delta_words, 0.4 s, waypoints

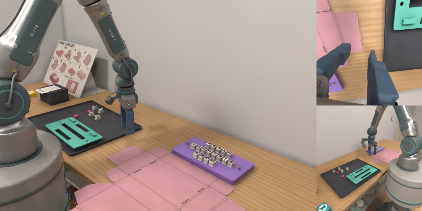R -120 521 1037, -2 100 6, -37 -7 93, 48. Base. Camera 1371, 1 38 92, 100 -2 0

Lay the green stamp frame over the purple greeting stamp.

R left 152 down 22 away 62 tipaway 1 ccw 21 tipleft 2
